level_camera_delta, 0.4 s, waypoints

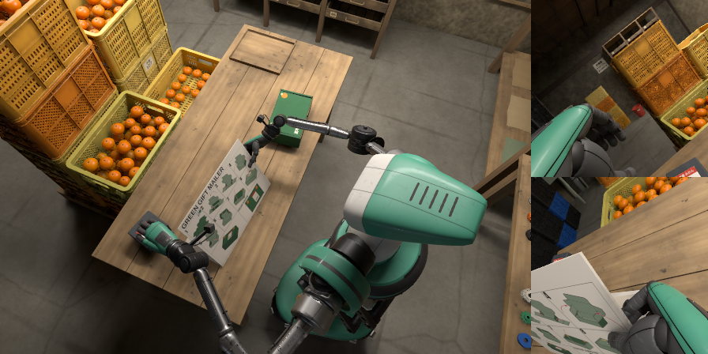R -59 1252 701, -20 37 -91, -78 50 38, 0, tips 15 38 124, 21 51 125, 4 51 124, -13 50 122, -28 50 110. L -332 1044 344, -44 85 31, 69 53 -48, 36, tips 15 -21 125, 21 -72 126, 4 -73 125, -12 -73 122, -27 -75 109. Base. Camera 1409, 1 89 46, 100 -1 0

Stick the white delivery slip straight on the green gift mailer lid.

R528502558500500499500t502521492i499489495m501496498r502494497l500499500 L500500500t500501500i500500500m500499500r500500500l500500500 B500500500
